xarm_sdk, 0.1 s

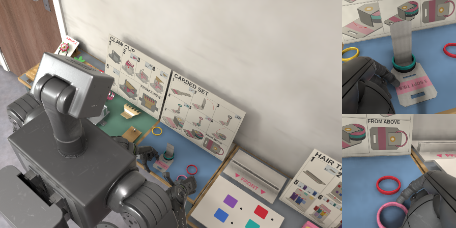R 402 -126 12, 28 49 -82, 86 -50 -1, 26, tips 14 14 105, 13 67 105, 5 37 57, -8 34 51, -17 33 47. L 378 10 17, 0 -55 -84, -98 -16 10, 39, tips 13 -4 104, 12 -74 106, 5 -37 62, -8 -34 55, -18 -33 50. Base. Camera -175 -412 1275, 51 33 -79, 62 -78 7
right.set_servo_cartesian([402.2, -125.6, 11.6, -179.6, -34.4, 59.5])
right.set_gripper_position(271)
right.move_thumb(13.5, 13.6, 104.6)
right.move_index(13.1, 66.8, 105.2)
right.move_middle(5.3, 37.0, 57.2)
right.move_ring(-7.8, 34.1, 51.3)
right.move_little(-16.9, 32.6, 46.9)
left.set_servo_cartesian([377.6, 10.0, 16.8, 173.0, -32.6, -77.0])
left.set_gripper_position(411)
left.move_thumb(12.7, -4.0, 104.3)
left.move_index(12.4, -74.4, 105.5)
left.move_middle(5.4, -36.7, 62.3)
left.move_ring(-7.9, -33.7, 55.2)
left.move_little(-18.3, -32.8, 50.1)
base.move(0.0, 0.0, 0.0)

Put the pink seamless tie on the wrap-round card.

right.set_servo_cartesian([402.6, -125.9, 16.7, -179.5, -34.6, 59.4])
right.set_gripper_position(116)
right.move_thumb(12.6, 21.7, 103.6)
right.move_index(13.2, 58.8, 104.7)
right.move_middle(5.3, 37.1, 54.6)
right.move_ring(-8.9, 34.2, 49.8)
right.move_little(-16.9, 32.7, 45.2)
left.set_servo_cartesian([376.8, 10.8, 13.1, 172.1, -32.3, -76.2])
left.set_gripper_position(401)
left.move_thumb(12.7, -4.1, 104.3)
left.move_index(9.6, -71.7, 105.4)
left.move_middle(5.4, -36.8, 62.1)
left.move_ring(-7.9, -33.8, 55.3)
left.move_little(-18.2, -32.8, 50.2)
base.move(0.2, -0.1, 0.0)
